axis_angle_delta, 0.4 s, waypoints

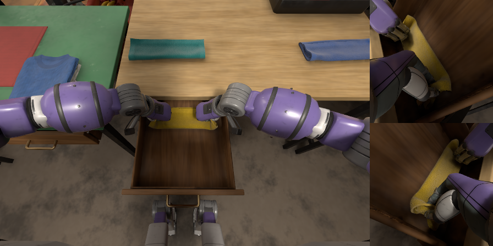R 429 -103 706, 28 -34 -90, 10 94 -33, 7, tips 15 34 125, 21 56 126, 4 57 125, -13 53 122. L 428 113 705, 28 34 -90, -10 94 33, 7, tips 15 -32 125, 19 -54 126, 4 -55 127, -13 -53 122. Base. Head 0 66. Camera 147 0 1285, 41 0 -91, 0 -100 0

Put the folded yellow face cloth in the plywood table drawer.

right position: 0.0 0.0 0.5; rotation: -0.85 0.32 -0.43 0.9; gripper: 3.7; thumb: 0.0 -1.2 0.0; index: 0.0 2.0 0.0; middle: 0.1 1.4 0.0; ring: 0.1 1.9 -0.1
left position: 0.0 -0.1 0.6; rotation: 0.91 0.42 -0.01 1.2; gripper: 3.8; thumb: 0.0 1.2 -0.2; index: 0.3 -2.3 -0.3; middle: 0.0 -1.7 -0.1; ring: 0.1 -1.9 -0.1
base: 0.0 0.0 0.0
